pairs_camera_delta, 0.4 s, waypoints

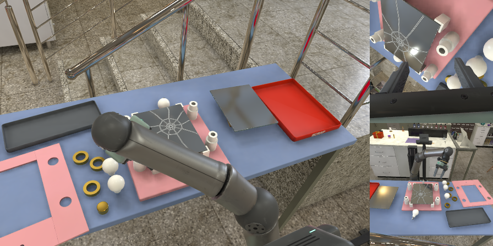R -127 59 780, 8 19 98, -60 80 -11, 75. Base. Camera 1626, 8 -70 -71

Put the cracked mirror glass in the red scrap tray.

position x=+39 y=+17 z=+18 rotation rx=+17.4 ry=-1.4 rz=-13.3 | base forward=+0 left=+0 turn_left=+0.0
